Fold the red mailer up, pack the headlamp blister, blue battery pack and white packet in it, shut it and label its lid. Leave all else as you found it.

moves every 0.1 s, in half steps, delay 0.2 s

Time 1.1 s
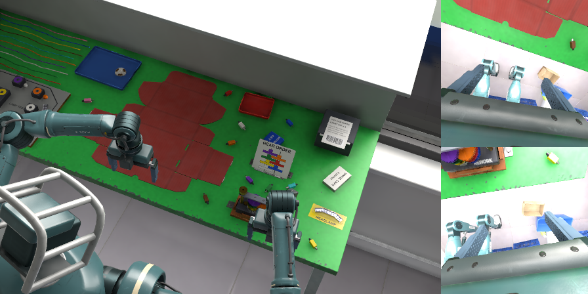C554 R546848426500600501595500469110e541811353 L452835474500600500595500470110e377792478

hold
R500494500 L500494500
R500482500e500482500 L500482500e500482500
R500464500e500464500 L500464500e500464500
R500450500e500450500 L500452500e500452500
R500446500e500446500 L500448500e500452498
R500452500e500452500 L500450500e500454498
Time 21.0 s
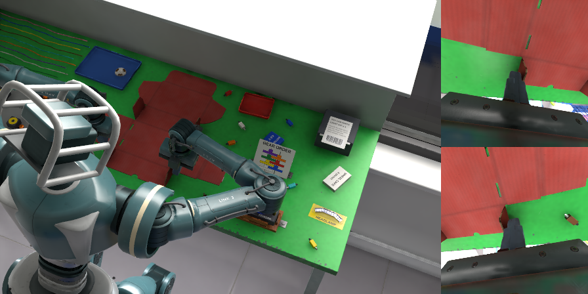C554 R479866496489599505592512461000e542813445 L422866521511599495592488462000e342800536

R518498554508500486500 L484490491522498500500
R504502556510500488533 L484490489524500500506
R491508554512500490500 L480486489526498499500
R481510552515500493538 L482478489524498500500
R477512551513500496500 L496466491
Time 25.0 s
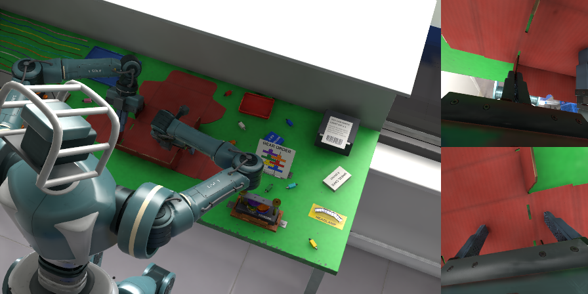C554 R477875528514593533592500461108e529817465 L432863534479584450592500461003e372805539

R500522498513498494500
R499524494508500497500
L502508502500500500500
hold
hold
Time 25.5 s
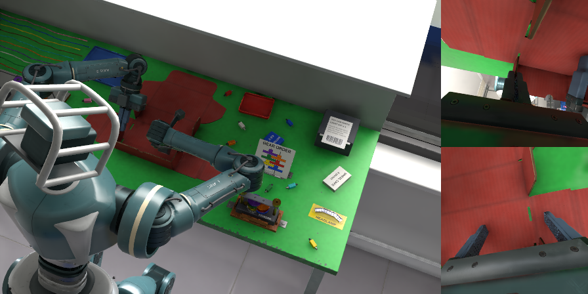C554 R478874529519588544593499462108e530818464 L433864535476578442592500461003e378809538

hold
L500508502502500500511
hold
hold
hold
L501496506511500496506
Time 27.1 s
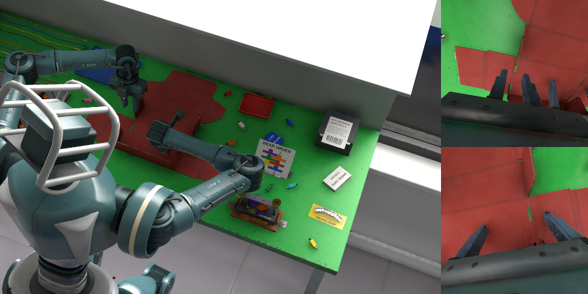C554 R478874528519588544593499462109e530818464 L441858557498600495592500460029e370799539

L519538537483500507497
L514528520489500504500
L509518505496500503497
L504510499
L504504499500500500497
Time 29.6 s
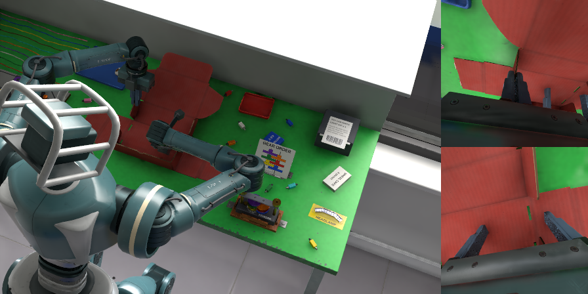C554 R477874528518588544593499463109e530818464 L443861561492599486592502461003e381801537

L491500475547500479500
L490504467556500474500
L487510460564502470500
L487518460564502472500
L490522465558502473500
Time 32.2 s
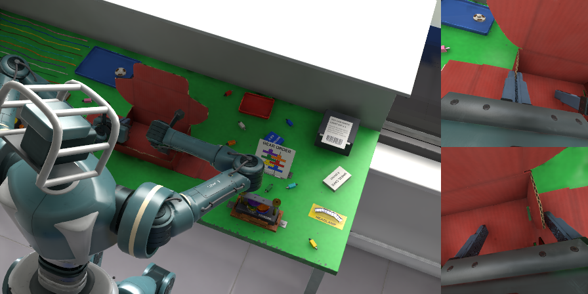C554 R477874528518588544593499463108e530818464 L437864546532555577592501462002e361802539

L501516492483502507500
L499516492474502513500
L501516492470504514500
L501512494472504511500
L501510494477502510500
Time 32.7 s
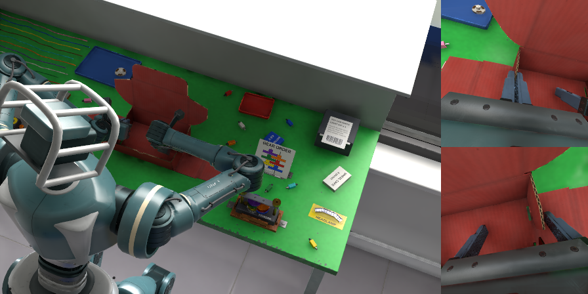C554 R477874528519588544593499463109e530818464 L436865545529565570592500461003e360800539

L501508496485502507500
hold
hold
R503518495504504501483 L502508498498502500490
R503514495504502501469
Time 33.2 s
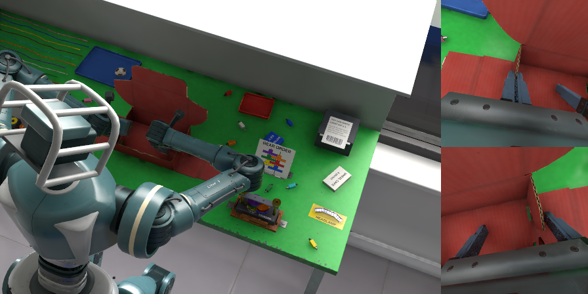C554 R477874528519588544593499463109e530818464 L436866545526574562592500461002e358797539

R507514495 L501508496
R509512494506502501468 L503508495500502500500
R511514494
R515516493504500501469 L504508497
R517518491
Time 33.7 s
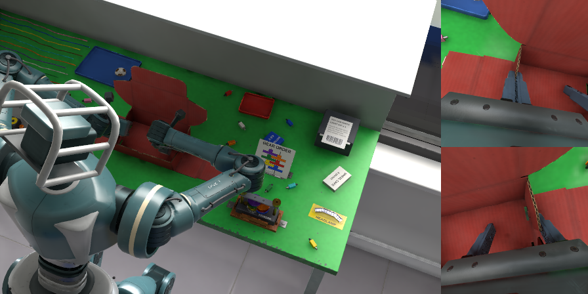C554 R478874528519588543593499462073e530818463 L436866545526573563592500462002e358798539

R514518489506498501473
R513514492
R513514492504500501477
R515512493
R515512493502500502476
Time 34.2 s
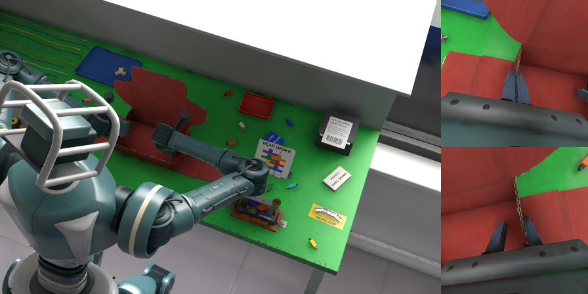C554 R482874526519588544593499463028e533817460 L436866545526573563592500462002e358798539

R515512493
R513512494
R506512499
R504512499 L502506500496502503513
hold
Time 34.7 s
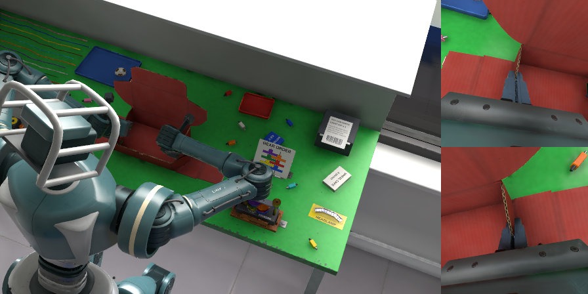C554 R485875525518587545593500463003e535817457 L436866545526573563592500461002e358798539

R504512499 L502506500498502500500
hold
hold
hold
L502504502
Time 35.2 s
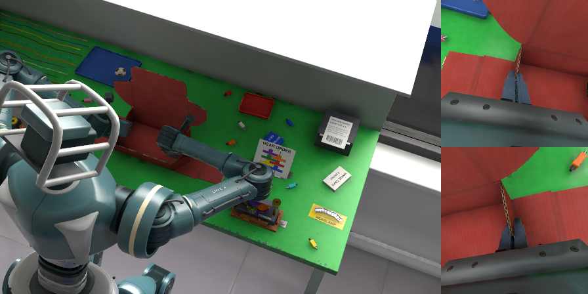C554 R485875525518587545593500463002e535817456 L436866545526573563592500461002e358798539

hold
L500494502498500500500
R504516499 L492454503496500503500
R504518499 L475416510491500506494
R504520499 L437428523474498513500
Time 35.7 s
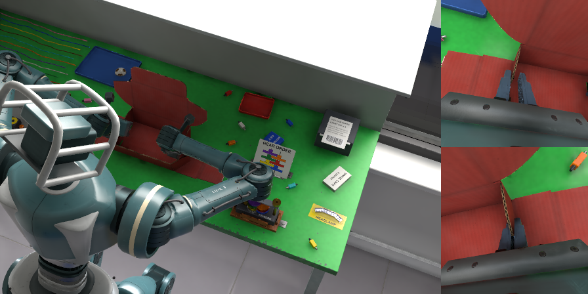C554 R485875525518587545593500463002e535817456 L436866544527574562592500460015e358798539

L401464536459498520486
L381488541449498521500
L381498538447498522500
L388524530445498522500
L397558525445498522500e467520486
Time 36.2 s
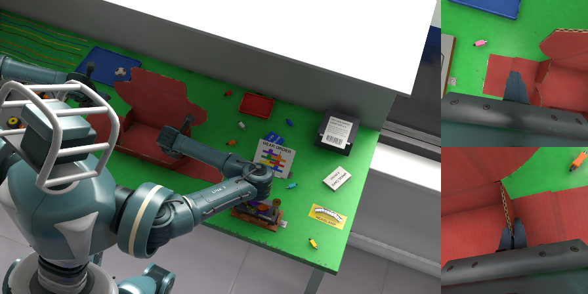C554 R485875525518587545593500463002e535817456 L417852551516590540592501462000e335788532

L428592515458500518500e494528501
L459604507474500513500e512536512
L484574501e512526510
L496528501496500503500
hold
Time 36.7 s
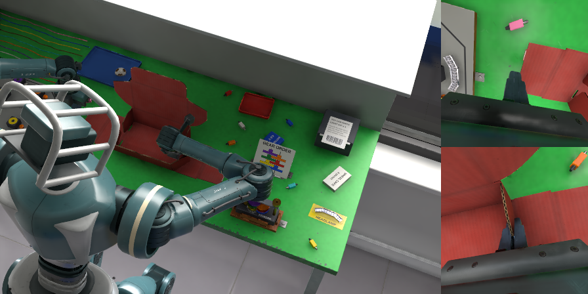C554 R485875525518587545593500463002e535817456 L394870556500600500593500463000e327794529

L502500502
L502502502
hold
L502502502
L502504502
hold
L502502502
hold
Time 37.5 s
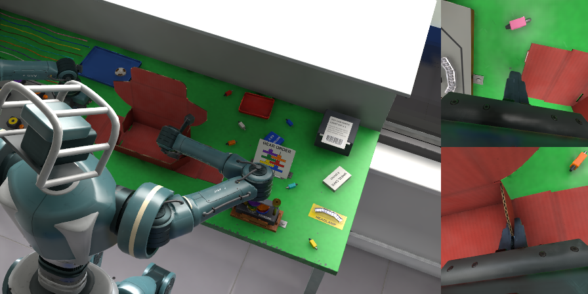C554 R485875525518587545593500463002e535817456 L395872556500600500593500463000e328795529

hold
L514442489513500494510
L532392472525502490517
L557400441532502488500
L580440415532500488517e528462509
L591456396534500486500e559458522
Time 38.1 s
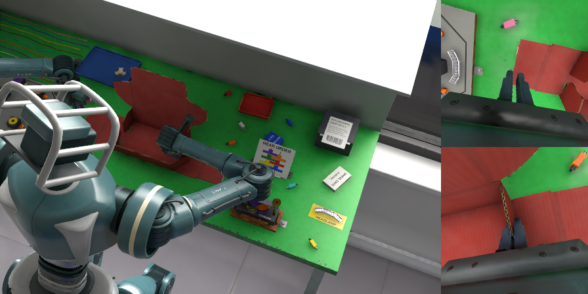C554 R485875525518587545593500463002e535817456 L399857552505599512593500462013e325791527

L593458396534500486500e591454531
L607486414528500487500e633466539
L614524445520500488497e655490537
L579574498
L528604544500498498487
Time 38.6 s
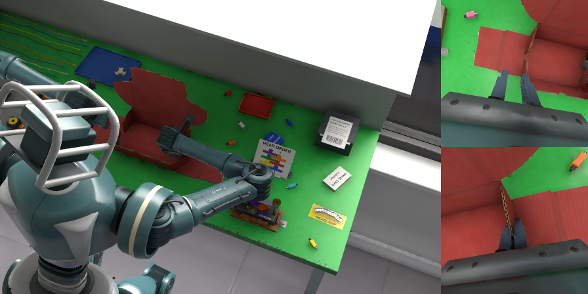C554 R485875525518587545593500463002e535817456 L424849527516590540593501462025e344781533

L500576543496498501500
R500502502 L503504504500500500505
hold
hold
hold
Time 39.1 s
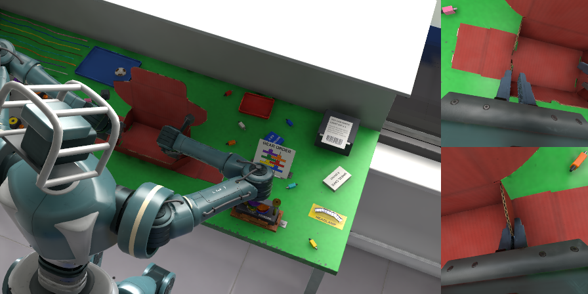C554 R485875525518587545593500463002e535817456 L431857528518589543592500462018e357785537

hold
R500506500 L494498499496498501505
R500510500 L489492496494496503508
R500516500 L487492498
R500520500502500500500 L489496504
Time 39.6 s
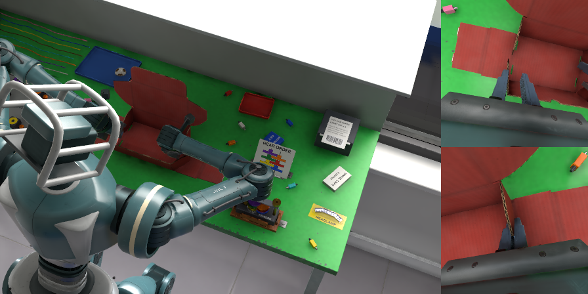C554 R485875525518587545593500463002e535817456 L431856528517589542593500463026e357784537

L493504507498500500500
L499510508
L504522511
L507532515500500500491
L509538517
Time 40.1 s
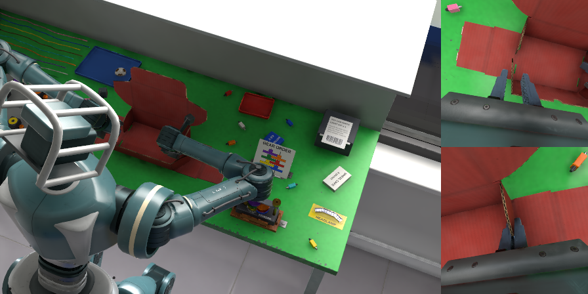C554 R485875525518587546593500463002e535817456 L429856528516590541593500463026e355784536

L509534515500500500485
L506522509
L505510505
hold
hold
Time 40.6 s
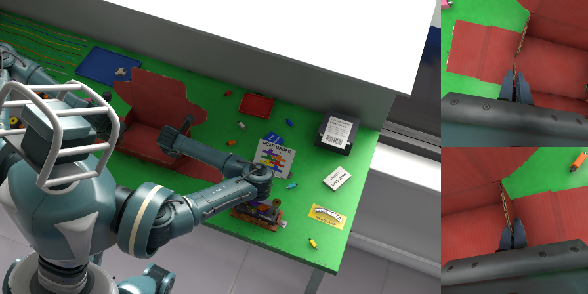C554 R485875525518587546593500463002e535817456 L430864532516590541593500463008e357789537

L500502502500500500492
hold
L500502502498500500500
L501504504494500503500
L503506506487500506500
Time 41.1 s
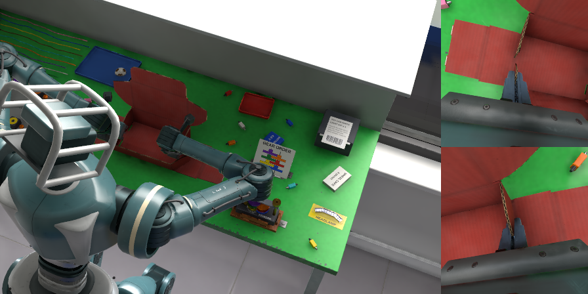C554 R485875525518587546593500463002e535817456 L431864532516590541593500463002e357789538

R502520500500500500500 L503510508479500508500
L504514509473500511500
L504516511472500511500
L504516511472500513500
L504516509473500511500
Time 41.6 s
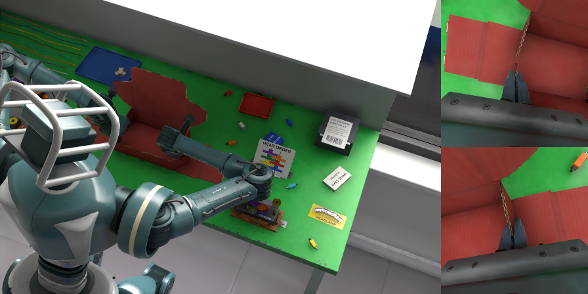C554 R485875525518587546593500463002e535817456 L432865533511595529593500464002e357790538

L503514508479500508500
L501510504487500504500
hold
hold
R502520500502500500500
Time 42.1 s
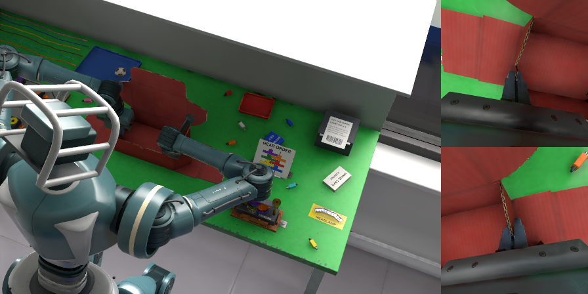C554 R485875525518587546593500463002e535817456 L432867535504600509593500464002e358792538

R500520500504500497500
hold
R500520500506500497500 L500506500500502502513
hold
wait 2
L502500502
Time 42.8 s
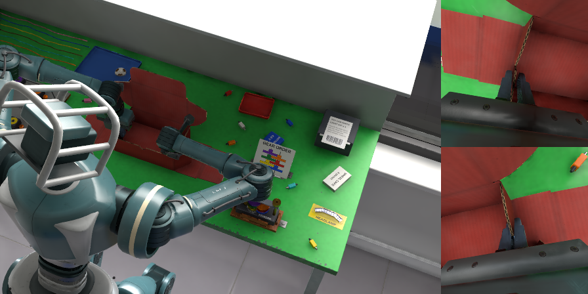C554 R485875525518587547593500463002e535817456 L432868535503600509593500463015e359792538

hold
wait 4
L499500504
hold
hold
hold
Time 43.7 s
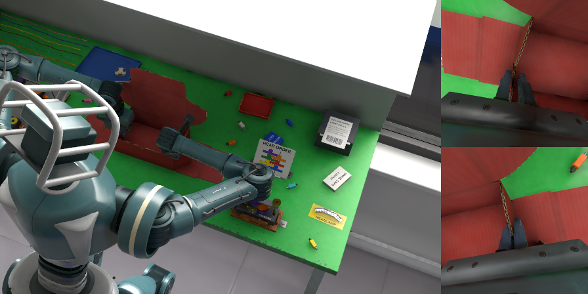C554 R485875525519586547593500463002e535817456 L432868535503600509593500463015e359792538

L498448502
L489400508498500500494e476446488
L452408527
L413454546498498500488
L386488557496498501500
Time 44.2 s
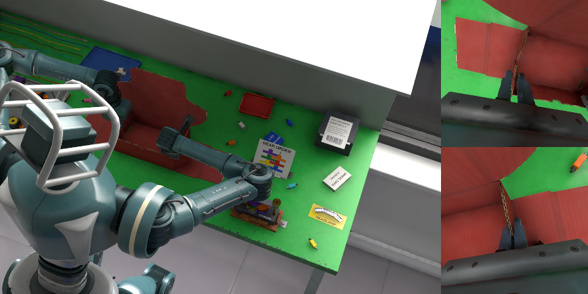C554 R485875525519586547593500463002e535817456 L430854536504600509593500463008e356787537

L381504560494498503500
L387532559492500503500
L402562554489500504500e439530474
L434594540491500506500
R502520500 L464608525493500505500
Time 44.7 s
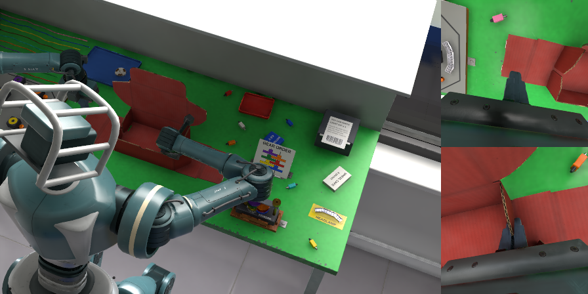C554 R485875525519586547593500463002e535817456 L402855551503600504593499464000e330789530

L486576511
L497528505
L502502502
hold
L502504500
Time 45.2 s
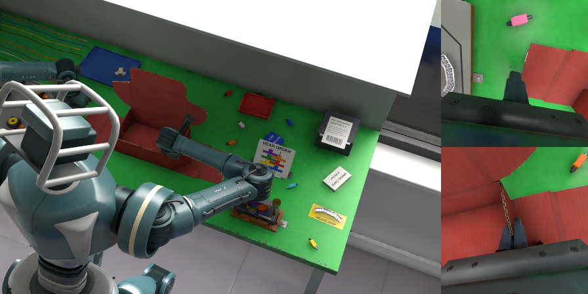C554 R485875525519586547593500463002e535817456 L394872555500600499593500464000e327796529

L502520502
L504534501502500500500
L502532502
L504520499
L512508498
L517506495
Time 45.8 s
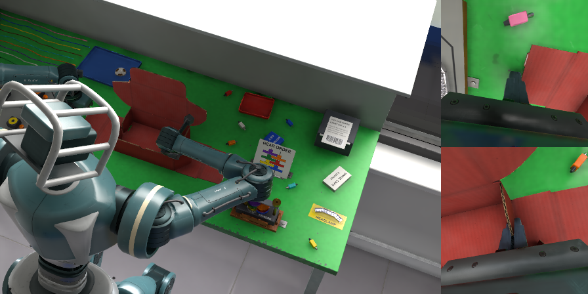C554 R485875525519586547593500463002e535817456 L395877555500600500593500464000e328798530

L517504495
L509500496
L510484498
L510466498
L515454495
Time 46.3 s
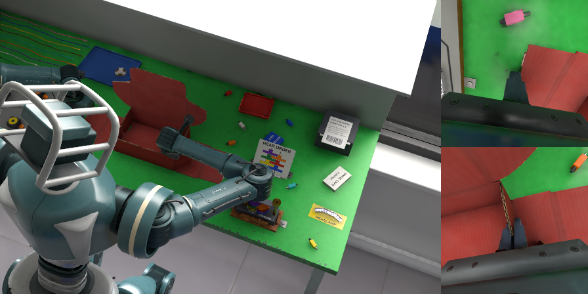C554 R485875525519586547593500463002e535817456 L396877555499600501593501464000e329798530

L519454493
L525456491e513476504
L529460491
L534462488
L538466487
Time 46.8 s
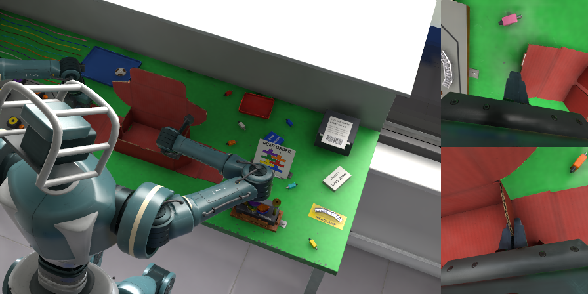C554 R485875525519586547593500463002e535817456 L398867554499600501593501464000e330794530

L532474488498500500500
L515486495
L478516514497500494500
L444546530496500487500
L440564529495500485500
